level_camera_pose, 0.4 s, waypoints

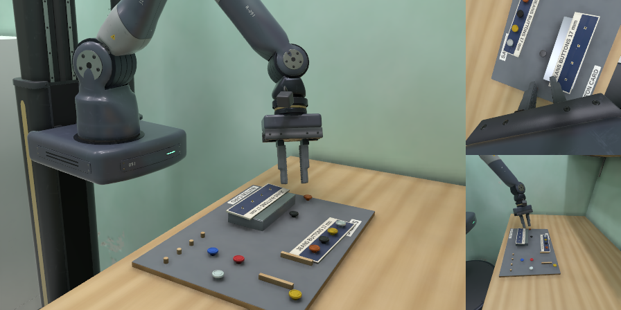R 123 296 833, 6 92 -39, -100 3 -7, 28. Camera 355, 0 29 96, 100 -2 0
R531574458506592461400503493028

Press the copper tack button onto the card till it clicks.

R537578463516585450405500470028
